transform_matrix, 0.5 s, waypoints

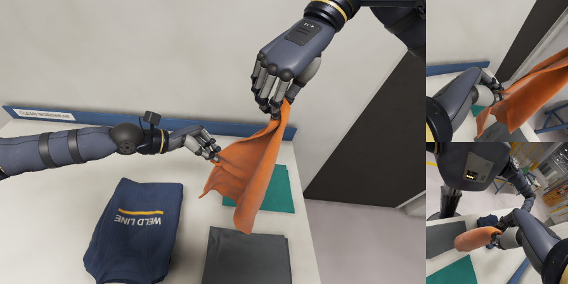R 411 -81 1379, -3 4 -100, -65 76 5, 0, tips 17 44 122, 21 58 125, 4 54 123, -13 53 122, -28 55 109. L 443 29 1191, -28 -81 -51, -95 32 1, 0, tips 16 -37 126, 25 -52 126, 5 -50 126, -13 -47 122, -27 -49 109. Base. Head 6 49. Camera 128 8 1602, 66 7 -75, 10 -100 0
right matrix: -0.759 -0.650 -0.034 0.411 -0.651 0.758 0.041 -0.081 0.000 0.053 -0.999 1.379; gripper: 0.000; thumb: 0.017 0.044 0.122; index: 0.021 0.058 0.125; middle: 0.004 0.054 0.123; ring: -0.013 0.053 0.122; little: -0.028 0.055 0.109
left matrix: -0.152 -0.947 -0.282 0.443 -0.489 0.320 -0.811 0.029 0.859 0.015 -0.512 1.191; gripper: 0.000; thumb: 0.016 -0.037 0.126; index: 0.025 -0.052 0.126; middle: 0.005 -0.050 0.126; ring: -0.013 -0.047 0.122; little: -0.027 -0.049 0.109
base: 0.000 0.000 0.000
head: 0.099 0.849

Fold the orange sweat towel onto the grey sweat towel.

right matrix: -0.906 -0.423 -0.015 0.424 -0.423 0.905 0.046 -0.105 -0.006 0.048 -0.999 1.367; thumb: 0.018 0.060 0.115; index: 0.020 0.045 0.120; middle: 0.004 0.053 0.122; little: -0.027 0.055 0.109
left matrix: -0.156 -0.966 -0.206 0.449 -0.657 0.257 -0.709 0.043 0.738 0.025 -0.674 1.203; thumb: 0.018 -0.068 0.112; index: 0.019 -0.034 0.118; middle: 0.005 -0.043 0.121
head: 0.097 0.850
